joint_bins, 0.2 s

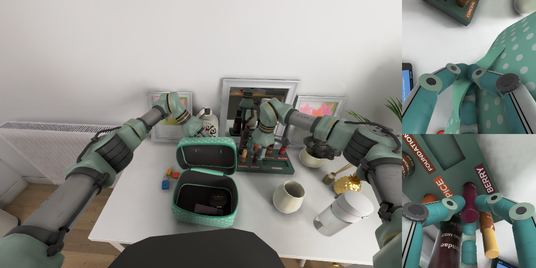R joints 80 43 -89 76 -126 99 71, 575 -317 839, 0 0 -100, -38 92 0, 15, tips 0 -14 146, 13 8 146, -15 9 146. L joints 75 2 -66 43 -109 99 -125, 587 -88 909, -23 -61 -76, -57 -55 61, 0, tips 0 5 148, 5 -4 148, -9 -7 149. Torso joints 347. Base. Camera 112 -10 1390, 75 -7 -66, -9 -100 0

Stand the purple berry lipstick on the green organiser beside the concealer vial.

126 127 128 127 128 126 128 0 128 128 128 128 128 128 128 128 128 128 128 128 128 128 128 128 79 128 128 128 128 128 128 128 128 128 128 128 128 128
